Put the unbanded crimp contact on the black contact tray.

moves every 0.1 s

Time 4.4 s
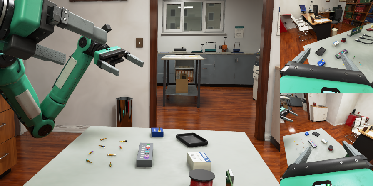C510 R476505378571533562571468437110e408556289 L491524506573536442434518427110e397580537

R499499499 L499499499
L502503499501500502500
L508511498503500504460
L514519497506500508460
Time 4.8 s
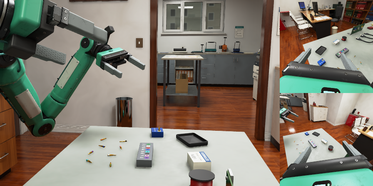C510 R476505378571533562571468437110e408556289 L493527506572539443433517427104e397579538

L518525496508500512460
L518526495510500514460
L516526496510500515464
L514525496510500515500
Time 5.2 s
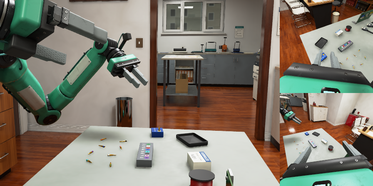C510 R476505378571533562571468437110e408556289 L502539504561562450430512430028e402570546

L513525497510500514500
L512525497510500514500
L511525497509500514500
L510526496509501514500
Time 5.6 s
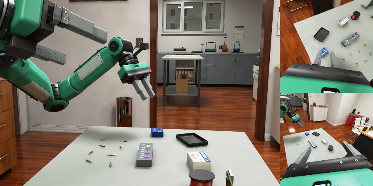C510 R476505378571533562571468437110e408556289 L508551503545580459428506431028e409558554

L510528496510501515500
L509528496510500514500
L507529496508500512500
L505524496505500507500
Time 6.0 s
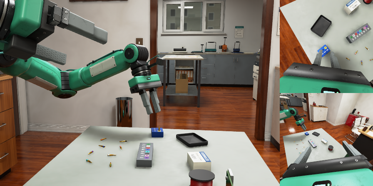C510 R476505378571533562571468437110e408556289 L512564501528591470427500432028e418545559

R498499500 L503517497503500503500e507490502
L501509497
L499503498500500500500
hold
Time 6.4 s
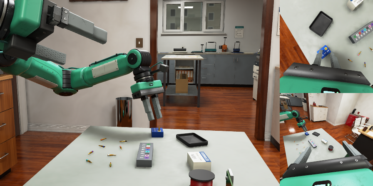C510 R476505378571533562571468437110e408556289 L513567501527592472427500432028e419543559

hold
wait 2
L497498499
L497497499
hold
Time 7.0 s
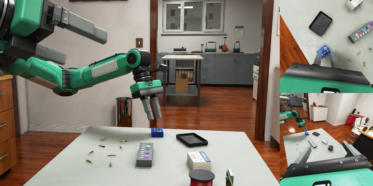C510 R476505378571533562571468437110e408556289 L512567500527592471427500432028e419543559

hold
hold
L503503497
L507507495
L508511494500501500500
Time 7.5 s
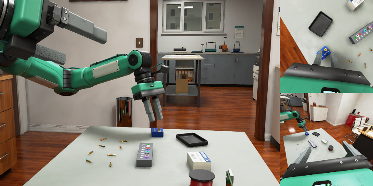C510 R476505378571533562571468437110e408556289 L514569500527592471427500432028e421543559

L506512494
L503511496
L501509497
L500507498
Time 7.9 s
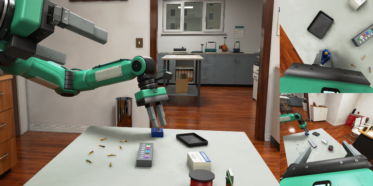C510 R476505378571533562571468437110e408556289 L516574498526592471426500433028e422544558

L499504498
L499501499
hold
L499499500500500500472
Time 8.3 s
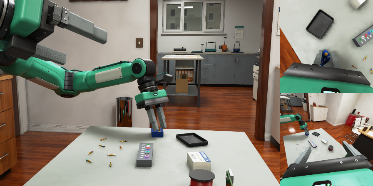C510 R476505378571533562571468437110e408556289 L516575498526592471426500433028e422545557

hold
hold
hold
hold
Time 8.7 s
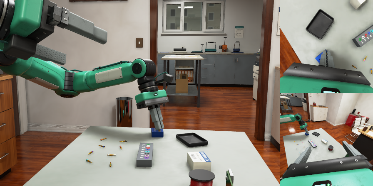C510 R476505378571533562571468437110e408556289 L516576498526592471426500433003e422545557

hold
L499496500
L499492500
L499488500
L499486499
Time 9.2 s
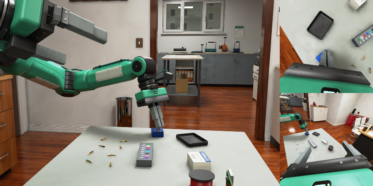C510 R476505378571533562571468437110e408556289 L517573498526592471426500433003e423544558

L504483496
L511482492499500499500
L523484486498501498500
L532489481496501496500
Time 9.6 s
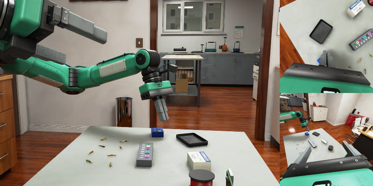C510 R476505378571533562571468437110e408556289 L522567495527591470426500433003e429541556

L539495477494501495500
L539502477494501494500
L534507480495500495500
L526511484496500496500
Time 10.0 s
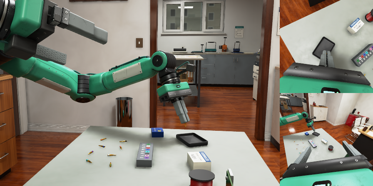C510 R476505378571533562571468437110e408556289 L536567487532587463425499434003e441548546

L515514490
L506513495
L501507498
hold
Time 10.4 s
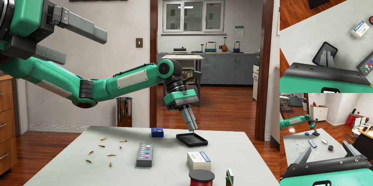C510 R476505378571533562571468437110e408556289 L543572484534586461425500434003e443552542

hold
hold
L499504500
L499508500
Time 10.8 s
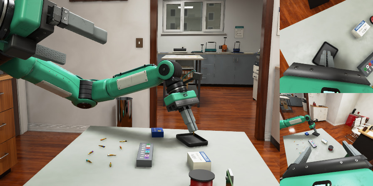C510 R476505378571533562571468437110e408556289 L543574484534586461425500434003e443552542

L499509500
L499506500501499499500
L499504499
R498499499 L499503499
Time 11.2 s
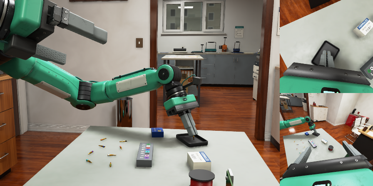C510 R476505378571533562571468437110e408556289 L543577483535586462425501433003e442554542

hold
hold
hold
L498498500500500500530
hold
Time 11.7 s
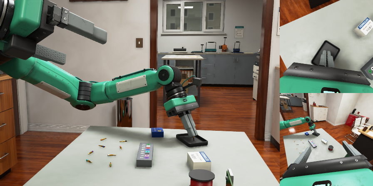C510 R476505378571533562571468437110e408556289 L543577484535586462425501433004e442554542

hold
L499499499
hold
hold
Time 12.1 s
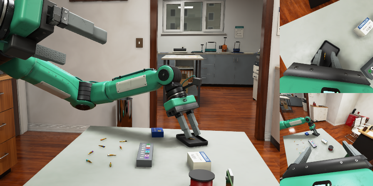C510 R476505378571533562571468437110e408556289 L543577484535586462425501433033e442554542

L499494500
L498485501
L496473503
L493463507
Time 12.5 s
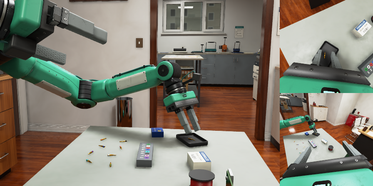C510 R476505378571533562571468437110e408556289 L542572484535586462426501433033e442552543

L490458511
L487460513
L487467513
L489476510e497485510
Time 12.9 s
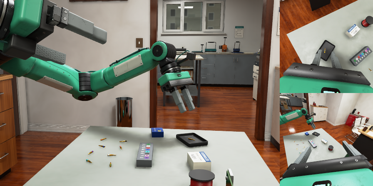C510 R476505378571533562571468437110e408556289 L538556489535586462426501433033e441545548

L493485506
L496493503
hold
hold
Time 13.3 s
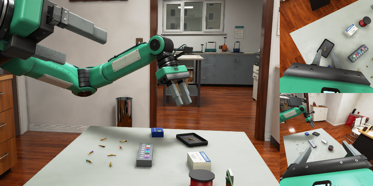C510 R476505378571533562571468437110e408556289 L536552491535586462425501433033e440542550

hold
hold
hold
hold
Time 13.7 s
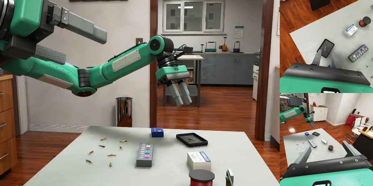C510 R476505378571533562571468437110e408556289 L536552491535586462425501433033e440542550

hold
hold
hold
hold
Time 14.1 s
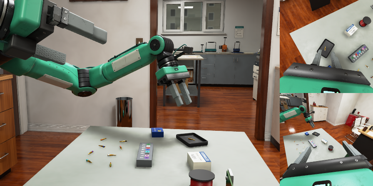C510 R476505378571533562571468437110e408556289 L536552491535586462425501433033e440542550

done
